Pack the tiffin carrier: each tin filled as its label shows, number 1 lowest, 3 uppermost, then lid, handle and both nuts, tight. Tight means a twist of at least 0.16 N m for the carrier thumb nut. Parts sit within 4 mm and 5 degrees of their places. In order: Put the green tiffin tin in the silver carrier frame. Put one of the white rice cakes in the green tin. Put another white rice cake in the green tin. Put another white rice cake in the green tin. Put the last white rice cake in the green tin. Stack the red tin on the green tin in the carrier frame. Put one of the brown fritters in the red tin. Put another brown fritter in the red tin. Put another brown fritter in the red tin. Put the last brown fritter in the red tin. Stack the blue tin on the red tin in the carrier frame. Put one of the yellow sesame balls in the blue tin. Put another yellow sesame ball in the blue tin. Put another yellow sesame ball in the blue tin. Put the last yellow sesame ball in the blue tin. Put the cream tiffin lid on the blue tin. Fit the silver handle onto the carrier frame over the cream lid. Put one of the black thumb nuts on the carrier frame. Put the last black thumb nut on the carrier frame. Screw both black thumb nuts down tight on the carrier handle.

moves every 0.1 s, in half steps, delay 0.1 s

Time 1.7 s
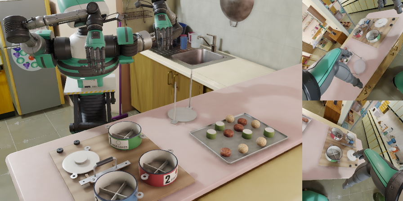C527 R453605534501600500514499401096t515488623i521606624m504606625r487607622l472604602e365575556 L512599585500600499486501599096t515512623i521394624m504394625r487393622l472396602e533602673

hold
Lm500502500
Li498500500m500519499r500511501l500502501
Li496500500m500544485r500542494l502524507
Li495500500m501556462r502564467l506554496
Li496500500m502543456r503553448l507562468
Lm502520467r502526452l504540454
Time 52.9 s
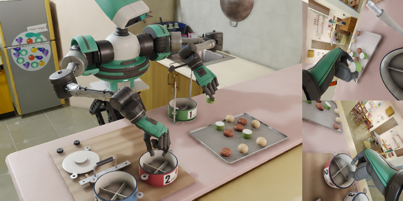C527 R508652451505598482598491484012t515527625i515566625m506543574r490540566l478539560e419618515 L565647545543590509478501597021t515478624i515428625m506457571r490460563l478461557e586610636

L431524557
L446522547
L462520534
L479512520
L491506509
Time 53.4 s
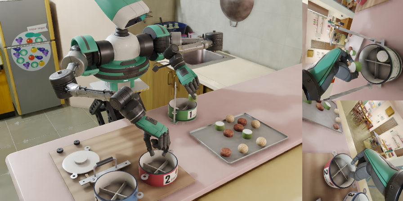C527 R508652451505598482598491484012t515527625i515566625m506543574r490540566l478539560e419618515 L548653559543590510478500597021t515478624i515428625m506457571r490460563l478461557e586610636

hold
hold
hold
hold
L498522501
L498548501
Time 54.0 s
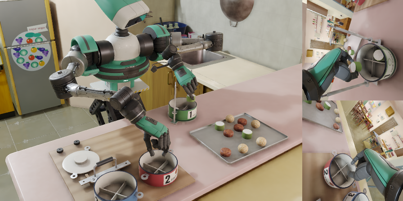C527 R508652451505598482598491484012t515527625i515566625m506543574r490540566l478539560e419618515 L548653560543590510478500597021t515478624i515428625m506457571r490460563l478461557e586610635

L499558503
L501554502
L501544502
L501532502
L500516500
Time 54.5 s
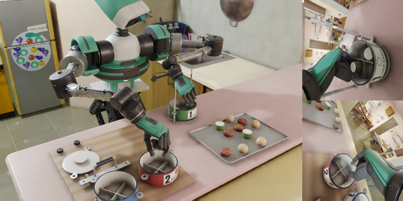C527 R508652451505598482598491484012t515527625i515566625m506543574r490540566l478539560e419618515 L548667560543590510477500597021t515478624i515428625m506457571r490460563l478461557e587617635

L500504500
hold
hold
Lt500498500i501502500
Lt500499500i500501500
Lt500501500i500499500
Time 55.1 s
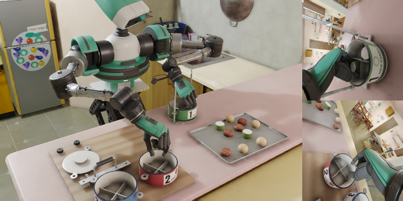C527 R508652451505598482598491484012t515527625i515566625m506543574r490540566l478539560e419618515 L548669561543590510477500597021t515478624i515428625m506457571r490460563l478461557e586618636

Lt500502500i500498500
Lt500503500i500497500
Li500498500
Lm500500501r500500501l500500501
Lm500500502r500500502
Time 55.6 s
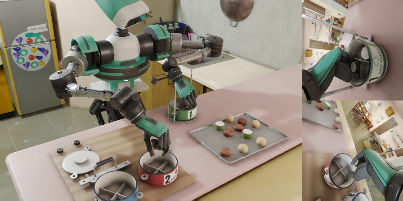C527 R508652451505598482598491484012t515527625i515566625m506543574r490540566l478539560e419618515 L548669561543590510477500597025t515481624i515425625m506457571r490460563l478461557e587618636

L500482500m500500503l500500502e500488500
L500452500r500500502e501474502
L510432490498496501500l501500501e500468500
L528430471497488499500
L546436450496480500500
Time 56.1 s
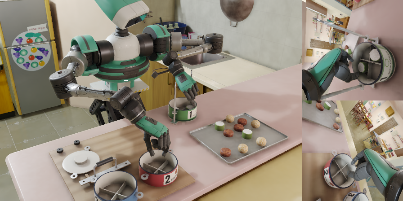C527 R508652451505598482598491484012t515527625i515566625m506543574r490540566l478539560e419618515 L550658559542590510475501597026t515482624i515425625m506457574r490460566l479461559e587613636

L560446434496474500500
L568460427494468501500
L571472425493468499500e486486453
L576488425492468498500
L579504428492468498500
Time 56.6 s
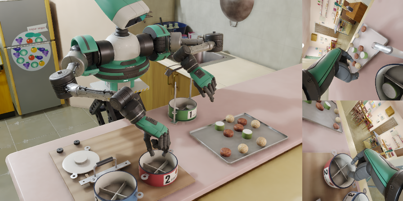C527 R508652451505598481598491484012t515527625i515566625m506543574r490540566l478539560e419618515 L567647541538591517451505587026t515482624i515424625m506457574r490460566l479461559e584609626

L579522431492468498500
L579530431492470498500
L579536431494470497500e474512443
L579538431494470497500e468512436
L572536436493472495500e463514436
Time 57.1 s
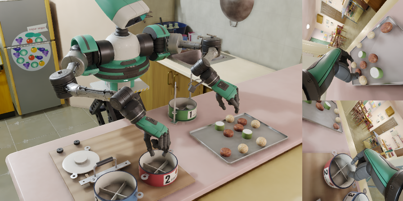C527 R508653451505598482598491484012t515527625i515566625m506543574r490540566l478539560e419618515 L590655520532592523426509566026t515482624i515424625m506457574r490460566l479461559e577612608

L565534444493476495500
L552526456493482495500
L536520469495486496500
L520512482
L508506494499498498500
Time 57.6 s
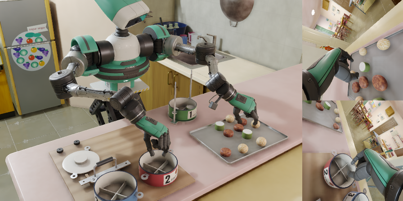C527 R508652451505598481598491484012t515527625i515566625m506543574r490540566l478539560e419618515 L601661510530592525416513553026t515482624i515424625m506457574r490460566l479461559e569615597

hold
hold
hold
hold
L499518498t500503500i500498500
L499534498i500497500
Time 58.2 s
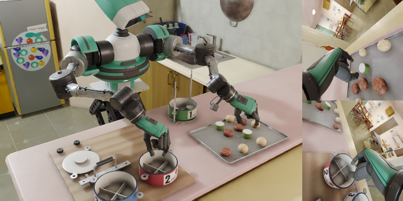C527 R508652451505598482598491484012t515527625i515566625m506543574r490540566l478539560e419618515 L602661510531592525416514553026t515482624i515424625m506457574r490460566l479461559e568615596

L499542498
L500538500
L498530501
L500518500
L500510500
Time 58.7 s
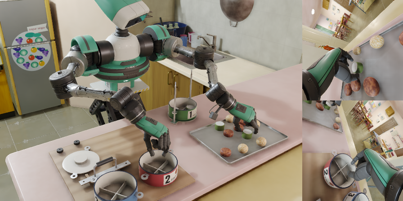C527 R508652451505598482598491484012t515527625i515566625m506543574r490540566l478539560e419618515 L602671509531592525416514553030t515484624i515422625m506457574r490460566l479461559e567620596

hold
hold
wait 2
Lt500494500i500505500
hold
Li500505500
